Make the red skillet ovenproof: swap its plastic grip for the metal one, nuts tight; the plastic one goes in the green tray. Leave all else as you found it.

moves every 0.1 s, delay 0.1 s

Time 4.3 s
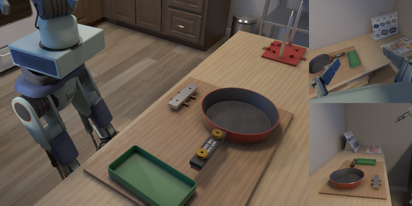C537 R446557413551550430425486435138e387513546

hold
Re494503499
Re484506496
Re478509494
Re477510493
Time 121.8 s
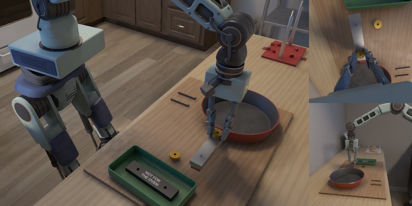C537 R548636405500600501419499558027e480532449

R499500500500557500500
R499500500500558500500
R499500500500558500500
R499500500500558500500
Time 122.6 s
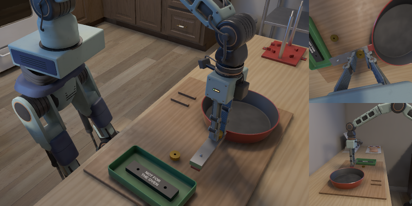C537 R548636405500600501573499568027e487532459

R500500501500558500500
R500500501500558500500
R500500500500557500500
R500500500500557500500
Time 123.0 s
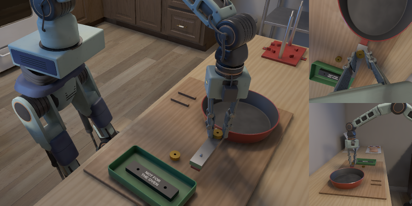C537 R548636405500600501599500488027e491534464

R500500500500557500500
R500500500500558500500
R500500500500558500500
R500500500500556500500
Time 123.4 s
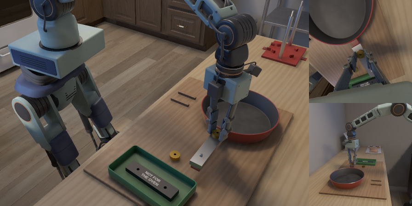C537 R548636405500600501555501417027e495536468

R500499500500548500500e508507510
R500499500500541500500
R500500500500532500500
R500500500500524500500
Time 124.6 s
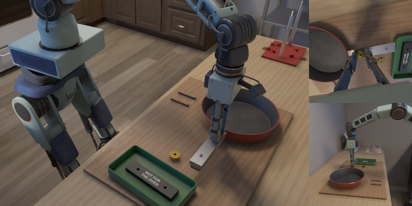C537 R548636405500600501447501415027e499540473

R500500500500503500515
hold
hold
hold
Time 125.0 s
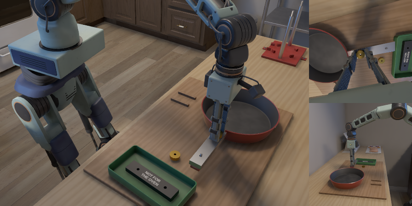C537 R548636405500600501445501417041e499540473

hold
hold
R498489500500477500504
R496478499500454500500
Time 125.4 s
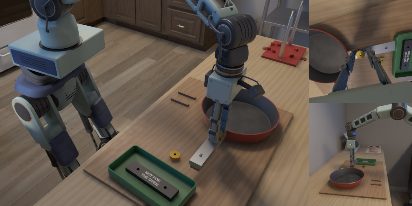C537 R548636405500600501448501415042e499540473

R489478497500446500500
R482485497500445500500
R477493496500446500500
R475497495500446500500
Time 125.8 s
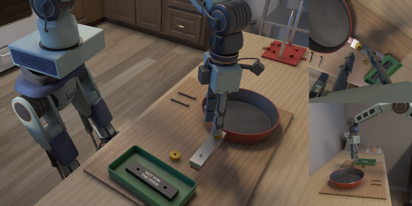C537 R542628404500600500526500404046e493532471

R474500495500446501500
R474500495500445501500
R475500495500446500500
R474501495500446500500
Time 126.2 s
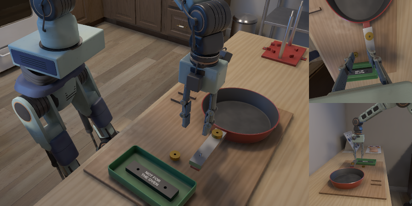C537 R530628401500600500593500463046e482521466

R476506496500446501500
R479511496500446501500e486495489
R485518497501446500500e489500487
R491522498501448500500
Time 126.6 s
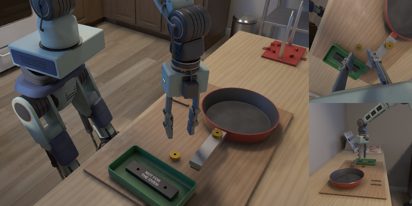C537 R521632400500600501590499544046e475519461

R496524499500458501500
R499523500500470500500
R500514500500483500500
hold
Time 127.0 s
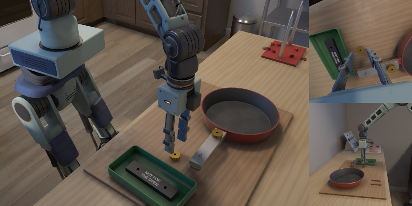C537 R519641400500600501561499580046e474521456

R501500500
hold
R500502500
R500509501
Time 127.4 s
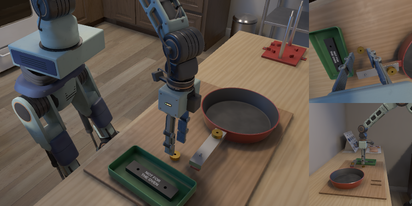C537 R520641399500600501559500581046e474522455

R501517501
R501519500
R500516500
R500511500
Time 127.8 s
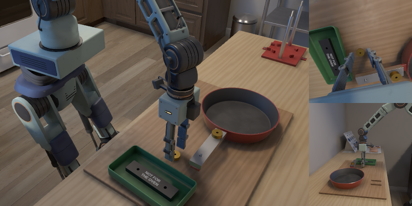C537 R520648400500600501559500580046e476524454

R500508500
hold
R500501500
R500500500499500499474
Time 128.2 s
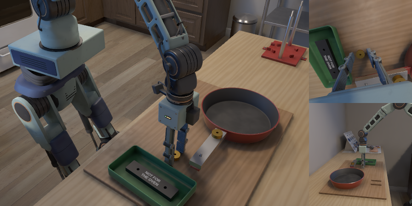C537 R520651400500600501559499580046e477526453

hold
R500500500500500500500
R500500500
hold
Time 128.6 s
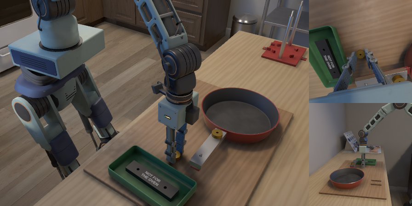C537 R520651400500600500559500580030e477526453

hold
hold
hold
hold
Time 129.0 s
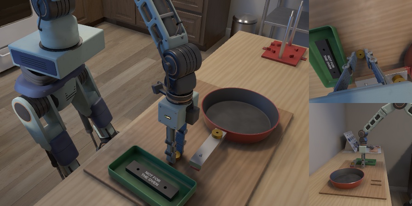C537 R520651400500600500559500580029e477526453

hold
R500490500500482500500
R500479500500464500500
R499474500500454500500
R500476500500450500500
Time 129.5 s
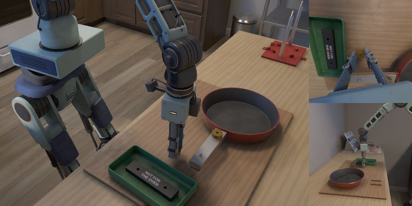C537 R520645400500600500528500596029e474523452

R500477500500448501500
R500477499500448501500
R502477498500448500500
R506478495500447500500
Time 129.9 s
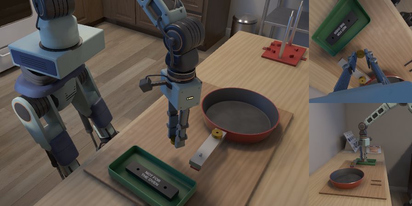C537 R520635400500600500451500587029e466519451

R510484492500448500500
R515490488500447500500
R517496486500447500500
R518499485500448500500
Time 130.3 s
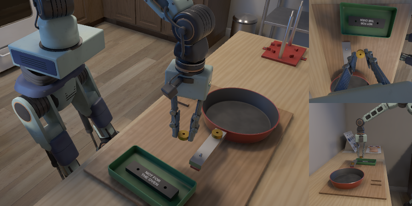C537 R525628395500600500403500525029e462520446

R518500485500448500500
R517501485500448500500
R514507487500449500500
R512511490499453500500
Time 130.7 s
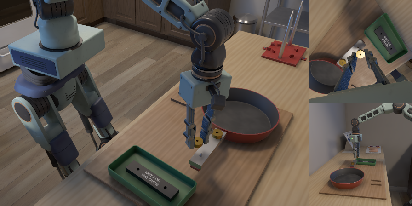C537 R533629389500600501414500448029e464530437

R507508495499472499500
R502502499500490499500
hold
hold
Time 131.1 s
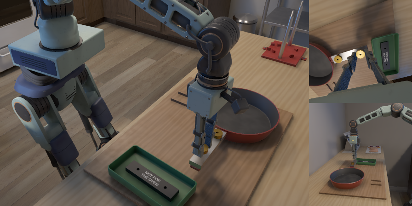C537 R535632387500600501438501422029e465536434

R500503501
R500505501
R500507501
R500506500
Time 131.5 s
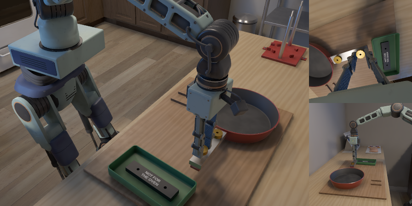C537 R535633387500600501438501422029e465536434

R500505500
R500504500
hold
hold
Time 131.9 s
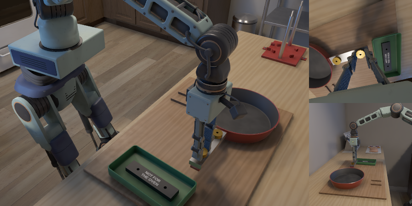C537 R535635387500600501438501422029e465537433

R500501500500525500500
R500501501500550500500
R500501501500559500500
R500501501500559500500
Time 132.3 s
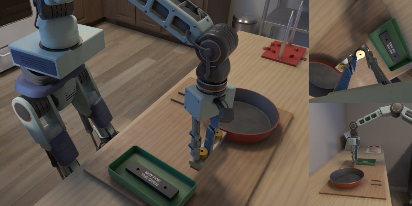C537 R535635387500600501409501459029e467536435

R500501500500560500500
R500501500500559500500
R500501500500559500500
R500501500500559500500
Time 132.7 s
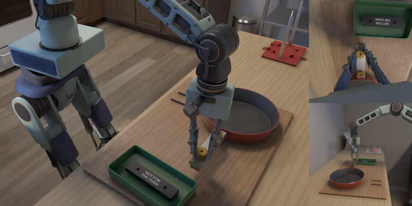C537 R535635387500600501417500556029e472534440

R500501500500559500500
R500501500500559500500
R500501500500560500500
R500501500500559500500
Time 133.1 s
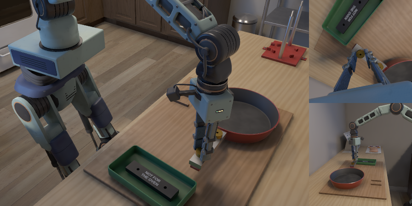C537 R535635387500600501493499600029e476534444

R500501500500559500500
R500501500500559500500
R500501500500559500500
R500501500500560500500
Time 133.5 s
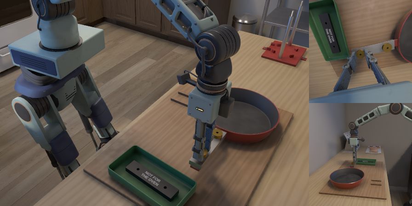C537 R535635387500600501565499576029e479534447

R500501500500560500500
R500501500500560500500
R500501500500558500500
R500501500500558500500
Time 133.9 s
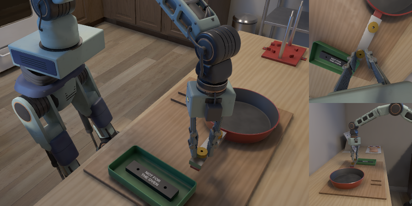C537 R535635387500600501600500496029e483535451

R500501500500559500500
R500501500500559500500
R500501500500559500500
R500501500500560500500
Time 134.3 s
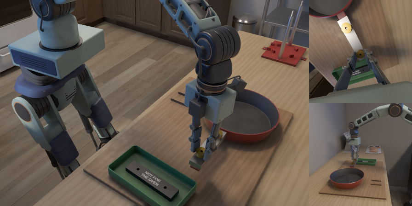C537 R535635387500600501559501419029e487537454

R500501501500559500500
R501501501500559500500
R501501501500560500500
R501501500500557500500
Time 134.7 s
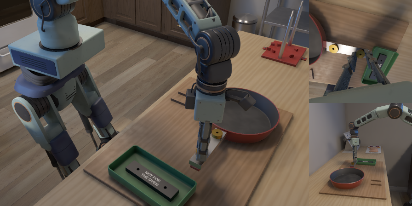C537 R535635387500600501473501404029e491539458

R501501500500547500500
R501501500500533500511
R501501500500517500500
R500501500500505500500
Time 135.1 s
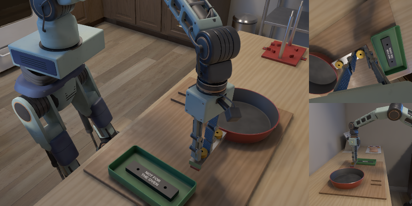C537 R535636387500600501422501438035e494541460

hold
hold
hold
R500499500500475500500
R499498500500450500500
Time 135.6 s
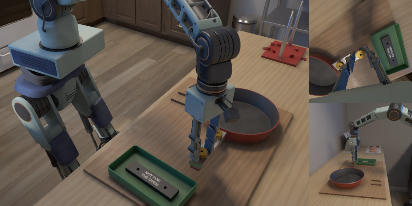C537 R535636387500600501424501435040e494541460

R499498500500441500500
R500499500500441500500
R501500500500441500500
R500500500500440500500
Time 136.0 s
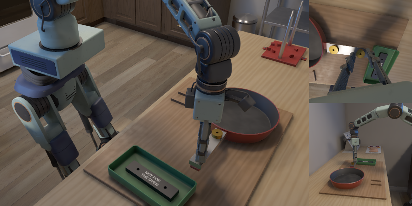C537 R535635387500600501490501400040e491538458

R500500500500440500500
R500499500500441500500
R500500500500441500500
R500500500500441500500
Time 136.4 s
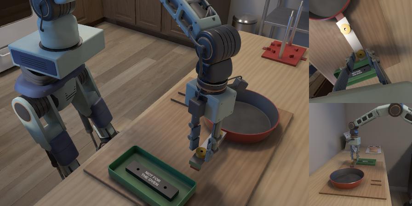C537 R535635387500600501572500431040e487536454

R500500499500440500500
R499500500500442500500e493497493
R500500500500441500500
R500500500500441500500
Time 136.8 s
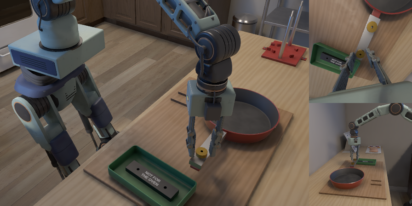C537 R535635387500600500597500525040e482534450

R500500500500441500500
R500500500501440500500
R500500500500440500500
R500501500500441500500
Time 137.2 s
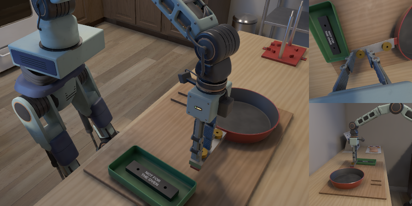C537 R535635387500600501541499591040e477533445

R500500501500441500500
R500500500500441500500
R500500500500440500500
R500500500500440500500
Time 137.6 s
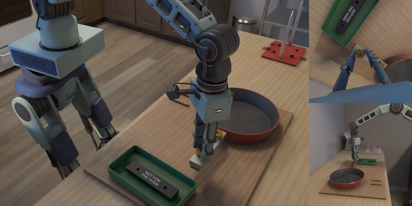C537 R535635387500600501465499594040e474534442

R499501500500441500500
R499501500500442500500
R500500500500442500500
R500500500500440500500
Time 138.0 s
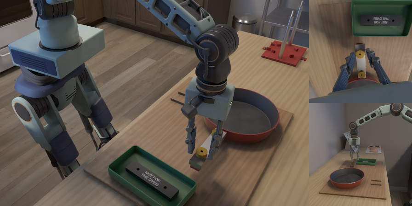C537 R535635387500600501405500531040e470535438

R500500500500440500500
R500500500500444500500
R500500500500453500500
R500500500500466500480
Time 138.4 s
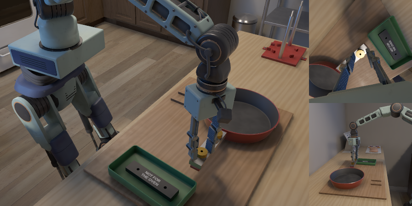C537 R535635388500600501416500446040e467537434

R500500500500483500500
R500500500500495500500
hold
hold
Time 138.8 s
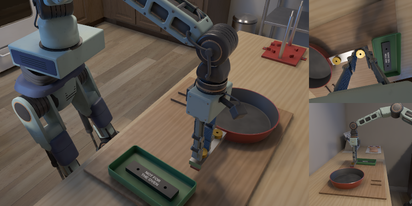C537 R535635388500600501438500422029e465537433

hold
hold
hold
R500500500500525500500
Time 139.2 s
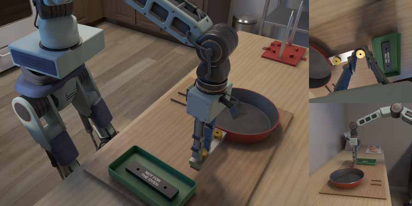C537 R535635388500600501437500422028e465537433

R500500501500550500500
R501500501500559500500
R501500500500558500500
R501500500500558500500
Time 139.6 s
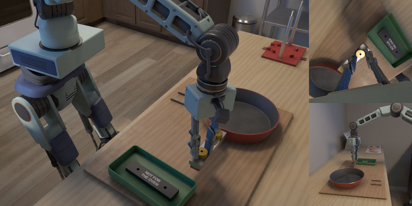C537 R535635388500600501404500471028e468536436

R500500500500560500500
R500500500500559500500
R500500500499559500500
R500500500499559500500
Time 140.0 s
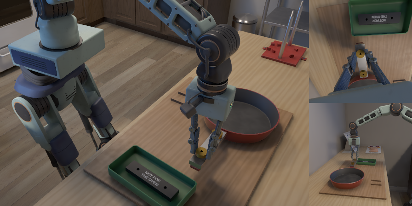C537 R535635387500600501417499556028e472535440

R500500500500559500500
R500500500500560500500
R500500500499559500500
R500500500500559500500
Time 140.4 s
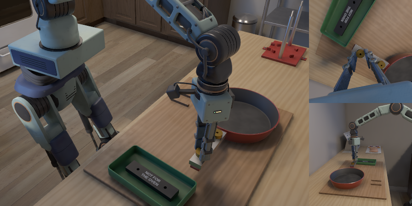C537 R535635387500600501493499600028e476534444

R500500500500558500500
R500500500500559501500
R500500500500560500500
R499500500500560500500
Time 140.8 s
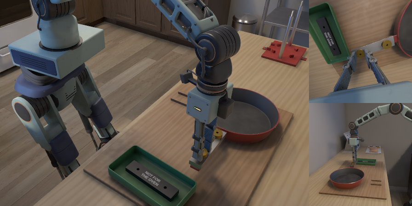C537 R535635387500600501573499568028e480534447

R500500500500558501500
R500500501500559501500
R500500501500559500500
R500500501500560500500
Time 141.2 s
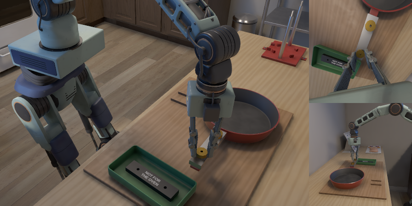C537 R535635387500600501599500486028e484535451

R500500501500559501500
R500500501500559500500
R500500501500559500500
R500500501501559500500
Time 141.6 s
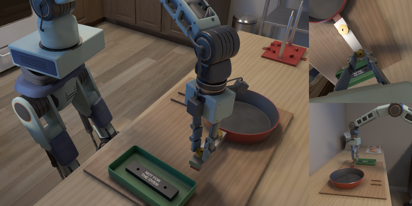C537 R535635387500600500549500413028e488536455

R500500501501558500500
R500500501501558500500
R500500501501557500500
R500500501501547500500
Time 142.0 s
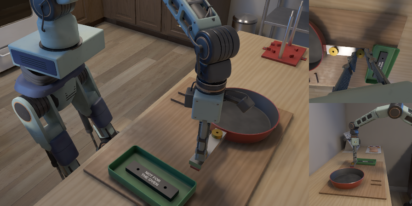C537 R535635387500600500463500407028e492539459

R500500500501533500512
R500500500501518500500
hold
hold
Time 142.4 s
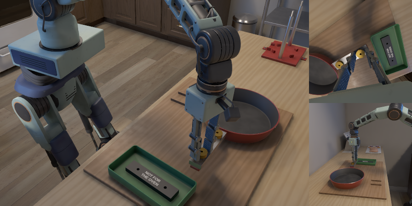C537 R535635387500600501421500438041e494541461

hold
hold
R500500500500475500500e499499500
R500500500500450500500
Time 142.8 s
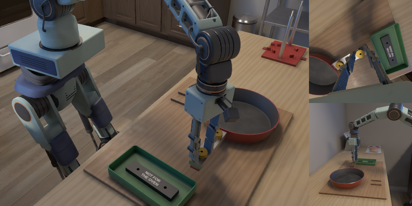C537 R535635387500600501421501439041e494541460

R500500500500442500500
R500499499500441500500
R500500499500441500500
R501500500500440499500
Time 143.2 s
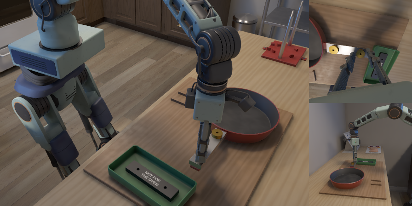C537 R535635387499600501502501400041e490538457

R500500500500441499500
R500500500500442500500
R500500500500441500500
R500500500500441500500
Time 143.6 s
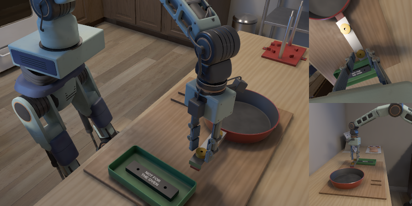C537 R535635387500600501572500431041e487536454

R499500500500440500500
R500500500500441500500
R500500500500441500500
R500500500500440500500
